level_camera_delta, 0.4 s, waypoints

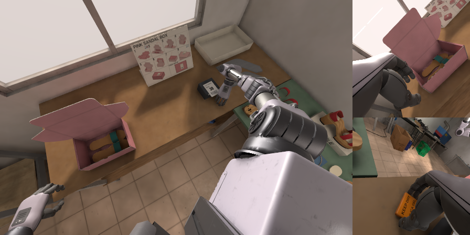R 343 840 461, -1 100 -4, -35 -4 -93, 58, tips 15 7 125, 23 80 126, 5 81 125, -13 75 122, -32 64 109. L -455 576 -108, -10 99 12, 26 14 -95, 36, tips 15 -21 124, 23 -73 125, 5 -73 125, -13 -73 122, -34 -73 110. Base. Camera 1676, 0 93 36, 100 0 0

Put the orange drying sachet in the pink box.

R500502498499500501482t501516499i500495499m500497500r500501500l498512500 L500500500500500500499t500499500i500501500m500500500r500500500l500500500 B500500500
